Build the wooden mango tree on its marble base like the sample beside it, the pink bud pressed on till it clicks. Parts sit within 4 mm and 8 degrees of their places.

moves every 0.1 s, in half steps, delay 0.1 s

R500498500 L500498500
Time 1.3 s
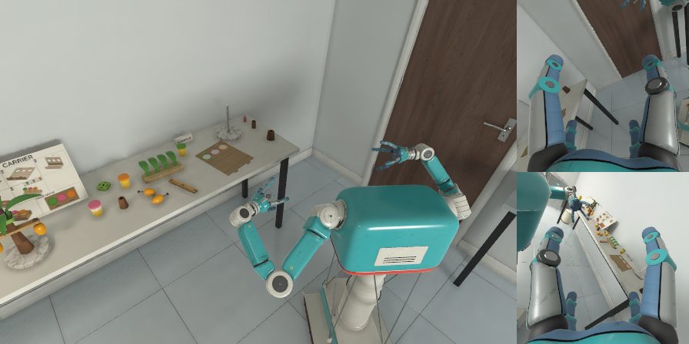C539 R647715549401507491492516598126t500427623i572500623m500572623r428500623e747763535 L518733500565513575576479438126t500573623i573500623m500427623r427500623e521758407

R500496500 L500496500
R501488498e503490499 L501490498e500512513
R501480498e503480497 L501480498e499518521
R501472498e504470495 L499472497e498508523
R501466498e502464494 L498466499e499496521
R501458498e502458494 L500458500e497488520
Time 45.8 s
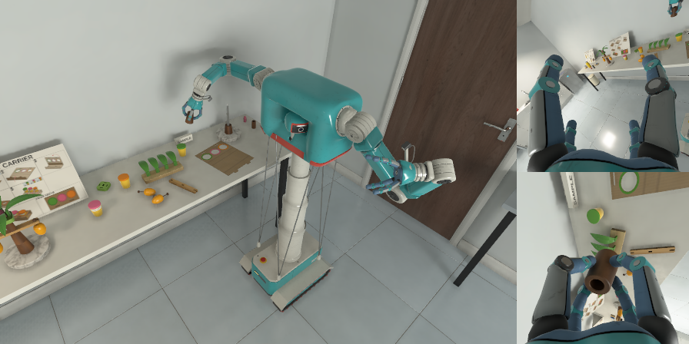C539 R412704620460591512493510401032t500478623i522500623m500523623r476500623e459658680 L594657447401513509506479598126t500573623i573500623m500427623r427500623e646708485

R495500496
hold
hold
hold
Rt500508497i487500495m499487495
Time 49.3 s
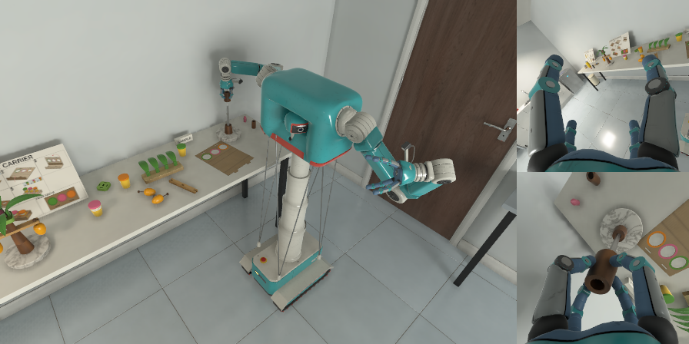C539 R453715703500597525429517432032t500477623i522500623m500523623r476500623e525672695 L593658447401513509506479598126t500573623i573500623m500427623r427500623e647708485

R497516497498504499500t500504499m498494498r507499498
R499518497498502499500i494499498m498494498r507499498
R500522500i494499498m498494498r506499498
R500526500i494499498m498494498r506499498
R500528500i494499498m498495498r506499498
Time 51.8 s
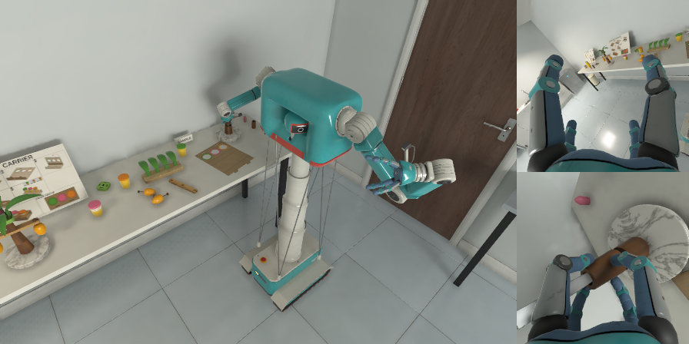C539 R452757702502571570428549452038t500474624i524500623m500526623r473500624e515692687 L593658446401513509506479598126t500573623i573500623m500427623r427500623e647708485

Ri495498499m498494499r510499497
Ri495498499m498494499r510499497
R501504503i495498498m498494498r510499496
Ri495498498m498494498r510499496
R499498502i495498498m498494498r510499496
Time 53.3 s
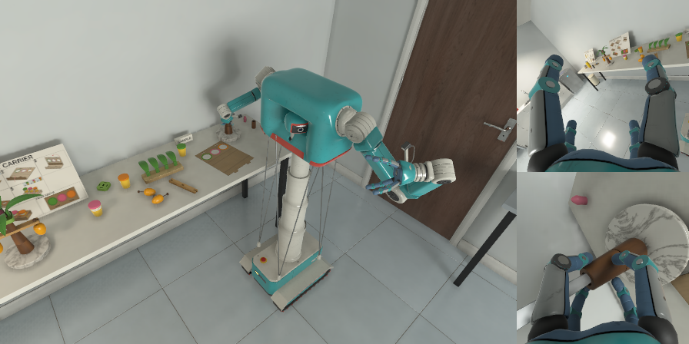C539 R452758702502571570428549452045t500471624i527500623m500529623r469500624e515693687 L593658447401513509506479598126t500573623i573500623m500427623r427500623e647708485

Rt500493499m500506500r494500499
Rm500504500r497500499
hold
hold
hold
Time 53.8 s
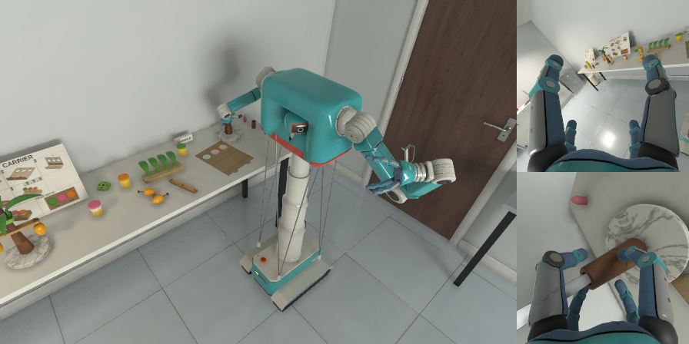C539 R452758702502571570428550452058t500464623i536500624m500535623r464500623e515693687 L593658447401513509506479598126t500573623i573500623m500427623r427500623e647708485

hold
Rt500501500
R498498499
hold
hold
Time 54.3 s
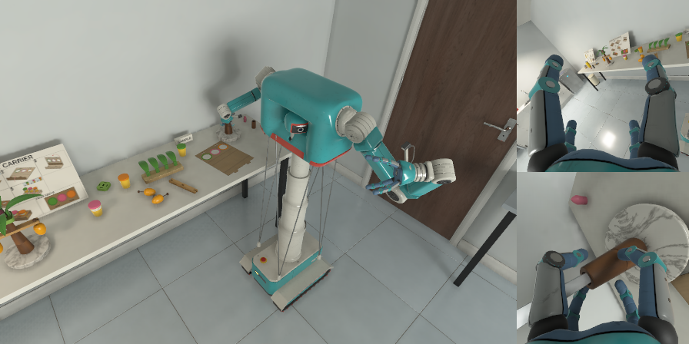C539 R452758702502571570428549452058t500465623i536500624m500535623r464500623e515693687 L593658447401513509506479598126t500573623i573500623m500427623r427500623e647708485

R501494492
R502484482
R501466462
R496452439501500503500
R484456414500506513500
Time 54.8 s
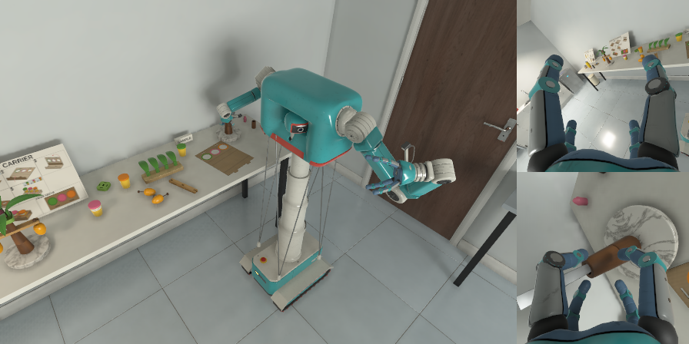C539 R452752694501571571427549452057t500465623i536500624m500535623r464500623e514693687 L593658447401513509506479598126t500573623i573500623m500427623r427500623e647708485

R471470396496514522500t500503500i497500500m500497500r503500500
R460488391492522533500i494500499m500494499r506500499
R455500393492526540500i497500500m500498500r503500500
R460506408492524540500t500503500i494500499m500495499r505500499e488584413
R470506428492520533500t500500501i501500500m500501500r499500500e512588394
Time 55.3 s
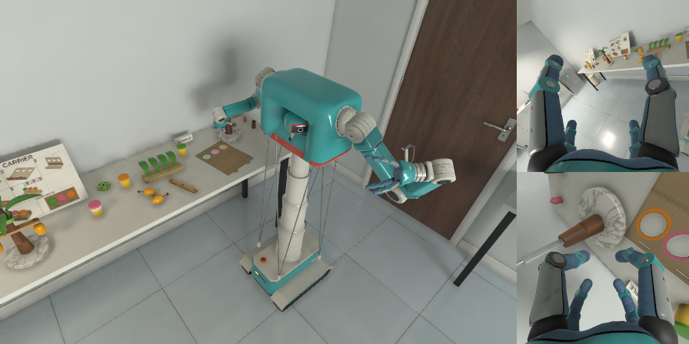C539 R442749666492574567408521466050t500468623i531500623m500532623r469500623e506711671 L593658447401513509506479598126t500573623i573500623m500427623r427500623e647708485

R475506438492518529500t500499500e509566408
R470508430490522535500t500499500
R459512411485532548500
R454512395478538556500
R454512390475542559500
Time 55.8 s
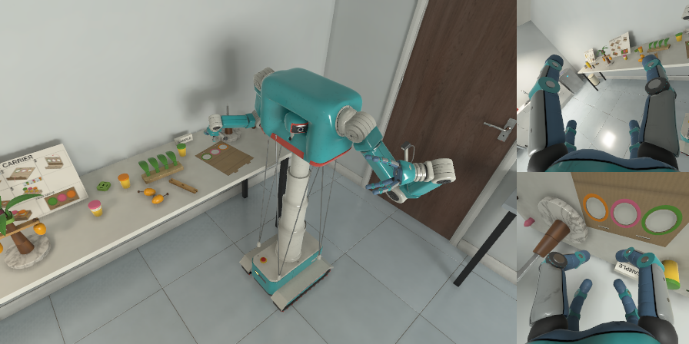C539 R432752644479577561402480492052t500467623i533500623m500532623r468500623e505726646 L593658447401513509506479598126t500573623i573500623m500427623r427500623e646708485

R452512390471544558500
R452512390467544556500
R453512392466544556500
R453512392464542555500e495504413
R454512390461542552500e491500418
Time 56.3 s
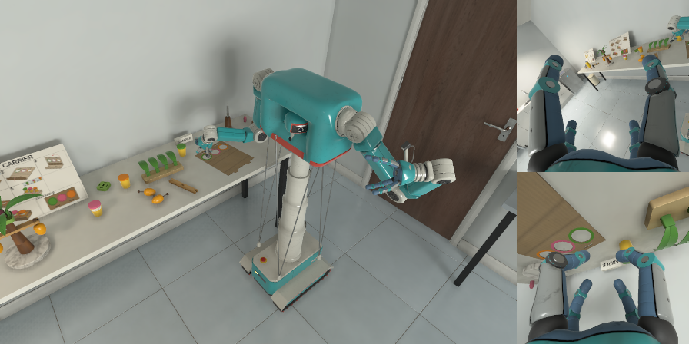C539 R419756614461578549432440541052t500467623i533500623m500533623r467500623e503730619 L593658446401513509506479598126t500573623i573500623m500427623r427500623e646708485

R452512390460540547500e486494421
R451512392462538542500e477490433
R451512392461534537500e471486437
R453518392463530534500e469484436
R452524396467526529500
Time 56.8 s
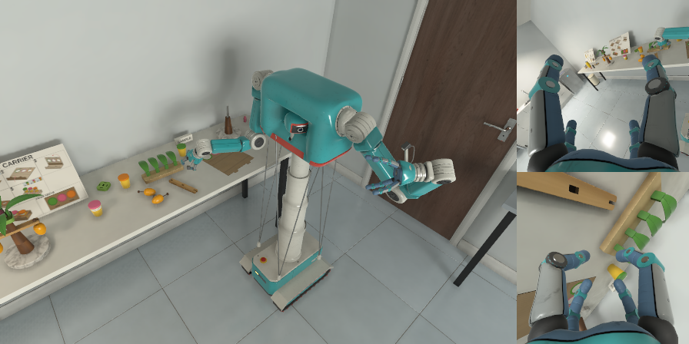C539 R405760583447576537476444580052t500467623i533500623m500533623r467500623e496727599 L593658446401513509506479598126t500573623i573500623m500427623r427500623e646708485

R460530416474520520500
R474540455485512512500
R488538487494504504500
R496518501
hold
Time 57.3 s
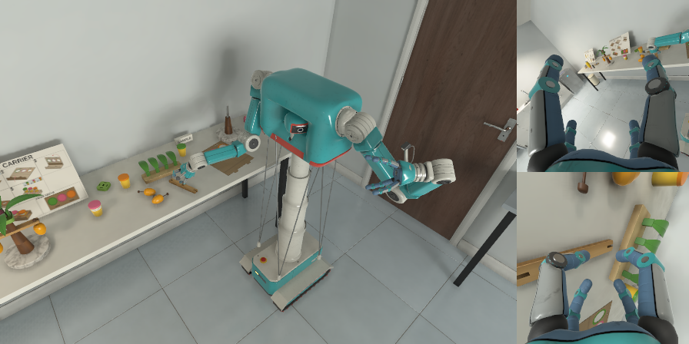C539 R398769571443575533490453588052t500467623i533500623m500533623r467500623e490724592 L593658447401513509506479598126t500573623i573500623m500427623r427500623e647708485

hold
hold
R493516508
R487532512500502500500
R488540511
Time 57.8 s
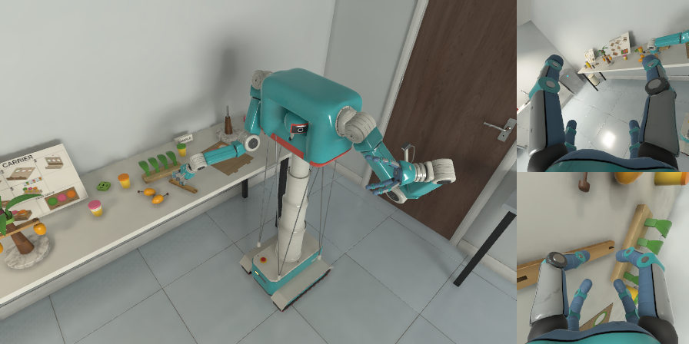C539 R397772573443575534490453588052t500467623i533500623m500533623r467500623e488724593 L593658446401513509506479598126t500573623i573500623m500427623r427500623e647708485

R492540506
R497530501
R500518500t500504500i496500500m500496500r504500500
R502512501t500512500i488500500m500488500r511500500
R502508501t500509500i491500500m500491500r509500500
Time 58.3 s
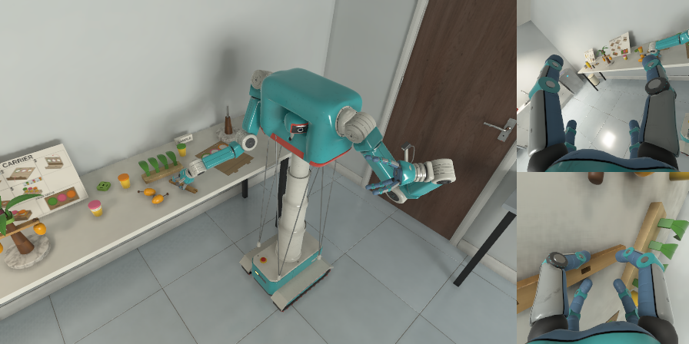C539 R396780573443575534491453588044t500472623i529500623m500529623r471500623e486723593 L593658446401513509506479598126t500573623i573500623m500427623r427500623e647708485

R500506500t500504498i494500498m500494498r506500498
R499504502t500506496i491500495m500491495r512500495
R501504503t500511495i486500493m500486493r518500492
Rr516500494
Ri493500497m500494497
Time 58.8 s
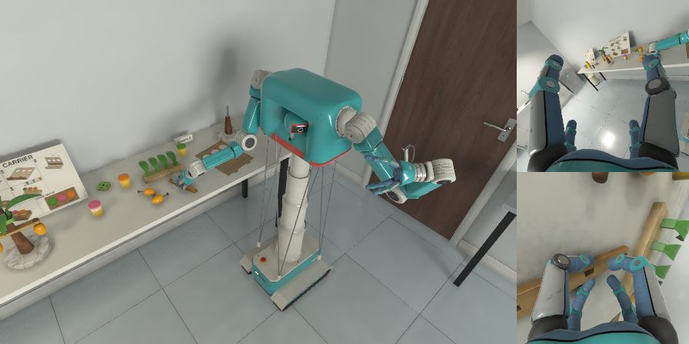C539 R396781573443575534491453588024t500475622i513500617m500513617r474500622e485723593 L593658446401513509506479598126t500573623i573500623m500427623r427500623e647708485

Ri498500500m500499500
Ri500500501
hold
hold
R502488501
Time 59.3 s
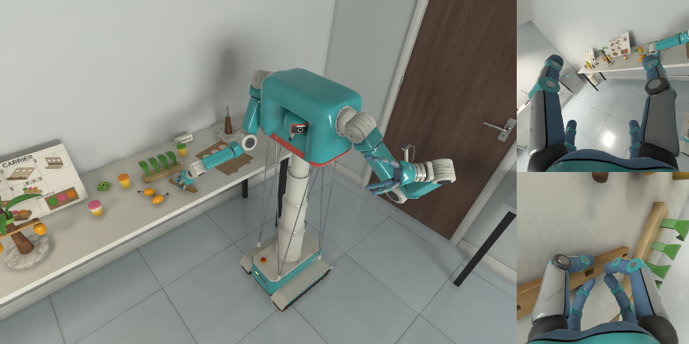C539 R396781573443575534491453588023t500475622i511500617m500512617r474500622e485723593 L593658446401513509506479598126t500573623i573500623m500427623r427500623e647708485

R501474503
R497448514500496500500
R493426532498490499500
R488414557498480499500e522520552
R483414583499468502500e519522579
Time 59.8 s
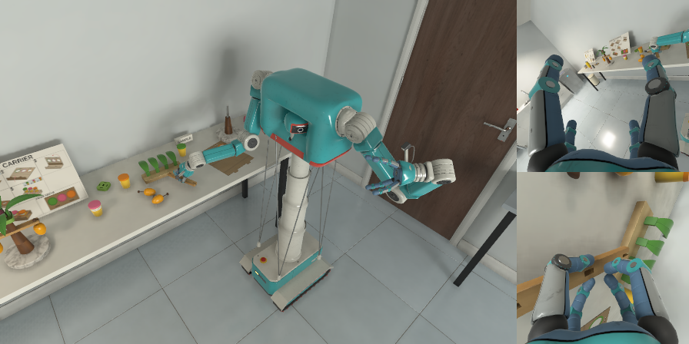C539 R394767580441575528483454587023t500475622i511500617m500512617r474500622e490726599 L593658446401513509506479598126t500573623i573500623m500427623r427500623e647708485

R481416595499460508500e522520601
R480416599500454517500e519514619
R482418600503448520500e511502637
R479418601507446517500e499486652
R478418598506444506500e475460661
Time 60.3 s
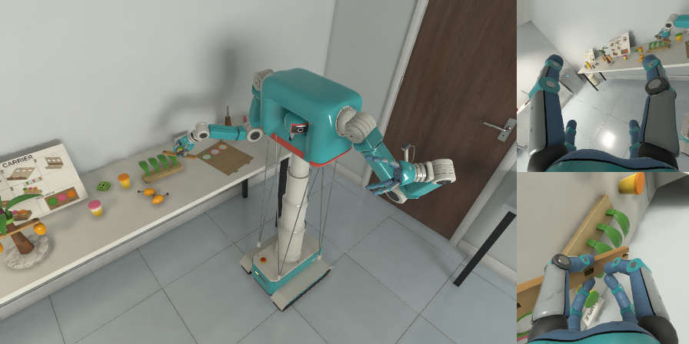C539 R390747603426567503456449574023t500475622i511500617m500512617r474500622e494729625 L593658446401513509506479598126t500573623i573500623m500427623r427500623e646708485

R478418598506442494500
R479418596507444486500
R479416595505446480500
R478416594502450484500
R478420592498456489500
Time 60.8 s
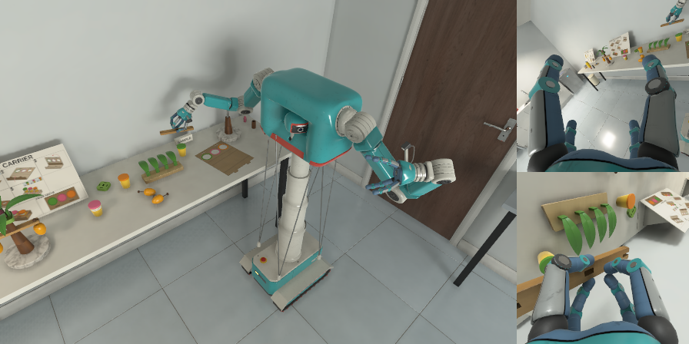C539 R383723632441574468420452535023t500475622i511500617m500512617r474500622e480705670 L593658447401513509506479598126t500573623i573500623m500427623r427500623e646708485

R484436575498468495500
R488456551497482501500
R495480526497492501500
R499492508
R500498500
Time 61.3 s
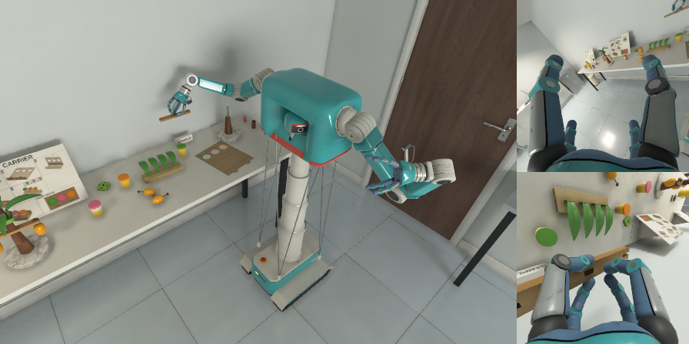C539 R381713644449575458414454522023t500475622i511500617m500512617r474500622e476696676 L593658446401513509506479598126t500573623i573500623m500427623r427500623e646708485

hold
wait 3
R501498498
hold
hold
hold
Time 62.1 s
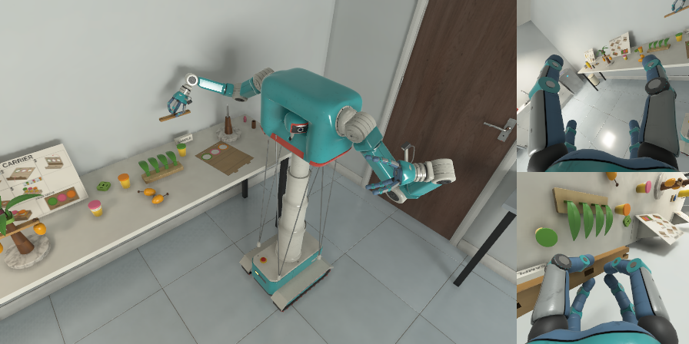C539 R381713643449575458414454522023t500475622i511500617m500512617r474500622e476696676 L593658446401513509506479598126t500573623i573500623m500427623r427500623e646708485

B498500500
B490500500
B480500500
B470500500
B461500499
B452500499
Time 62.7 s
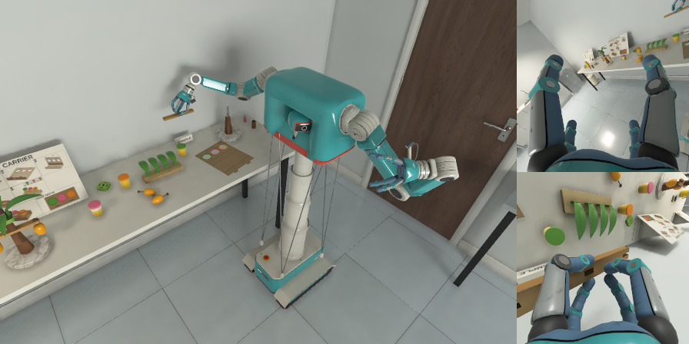C539 R389713650449575458414454522023t500475622i511500617m500512617r474500622e486696684 L601658453401513509506479598126t500573623i573500623m500427623r427500623e657708494

B445500499
B440500498
B436500498
B434500497
B433500497
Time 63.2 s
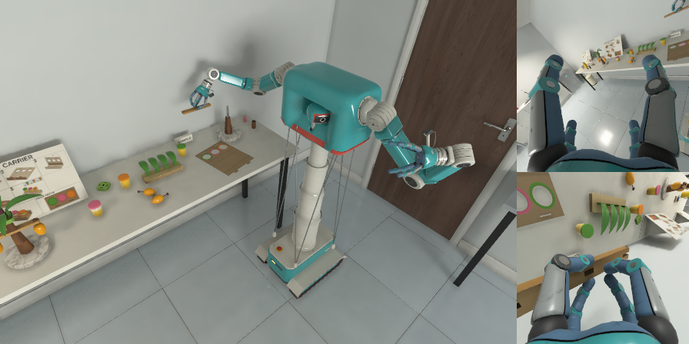C539 R414713670449575458414454522023t500475622i511500617m500512617r474500622e512696705 L626658473401513509506479598126t500573623i573500623m500427623r427500623e682708514

B434500498
B438500498
B443500498
B449501498
B457501499
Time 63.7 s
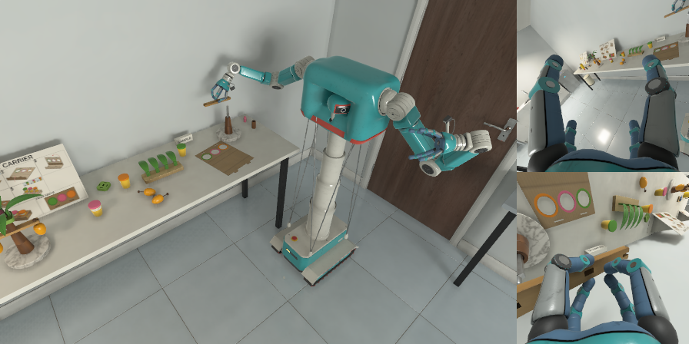C539 R441713693448575458415453523023t500475622i511500617m500512617r474500622e539696726 L652657494401513509507479598126t500573623i573500623m500427623r427500623e707708533

B467501501
B477501503
B488501503
hold
hold
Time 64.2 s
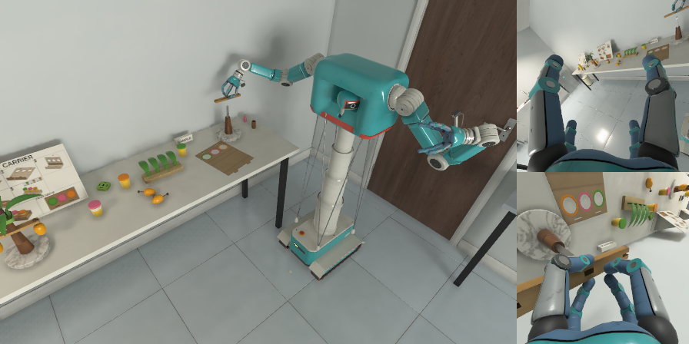C539 R452713702448575458415453524023t500475622i511500617m500512617r474500622e547696733 L662658502401513510507479597126t500573623i573500623m500427623r427500623e715708540

hold
R502498501
hold
hold
hold
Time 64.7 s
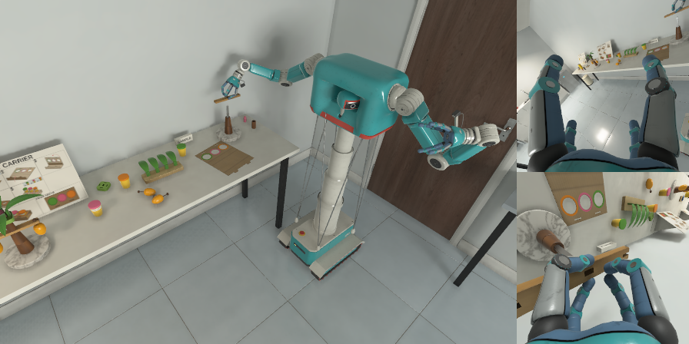C539 R451713701448575458415454523023t500475622i511500617m500512617r474500622e547696733 L662658502401513510507479598126t500573623i573500623m500427623r427500623e715708540

hold
hold
hold
R500508506499496502500 B500500500
R496518511501494503500t500510496r516499494
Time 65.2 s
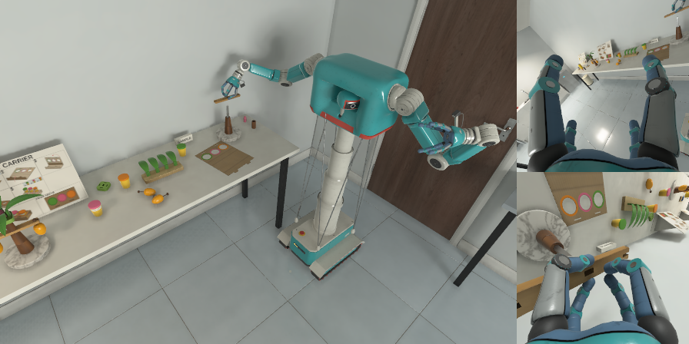C539 R451713701448575458414453523023t500475622i511500617m500512617r474500622e547696732 L662658502401513510507479598126t500573623i573500623m500427623r427500623e715708540

R497514509
hold
hold
hold
hold
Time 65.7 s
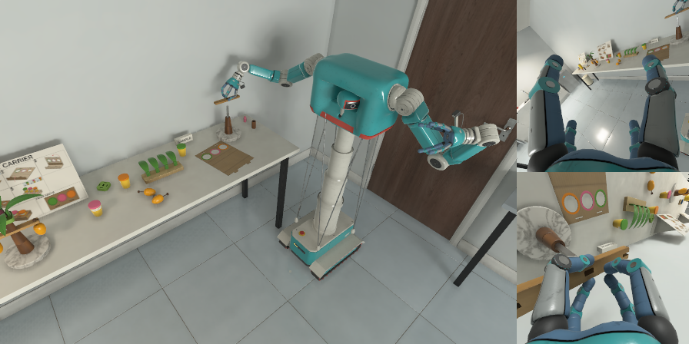C539 R451716702448574457414452521023t500475622i511500617m500512617r475500622e547697732 L662658502401513510507479597126t500573623i573500623m500427623r427500623e715708540

hold
R501496503
hold
hold
hold
